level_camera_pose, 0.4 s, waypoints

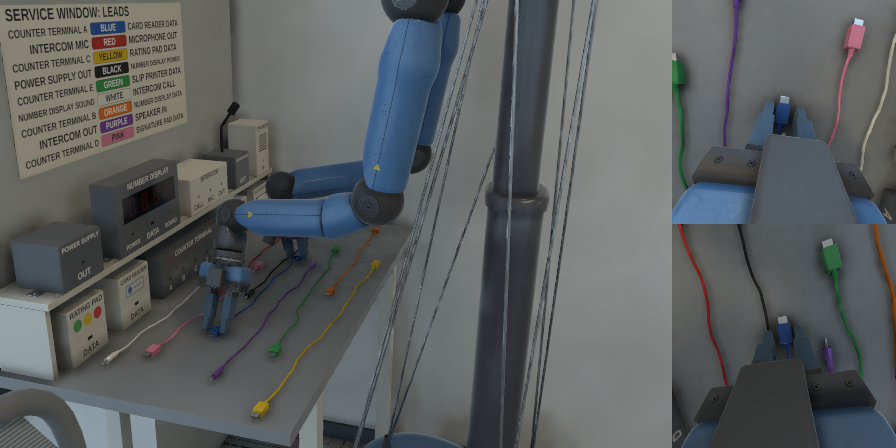R -92 636 1643, 14 90 41, 94 0 -33, 28. L -233 638 1236, -13 91 -40, -94 1 33, 29. Base. Camera 655, 0 32 95, 100 -1 0
R477659661514590541594500467028 L442659559487591460406501533029 B500500500

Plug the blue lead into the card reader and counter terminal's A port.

R477660661515590540594500467000 L442660559486591460406500533000
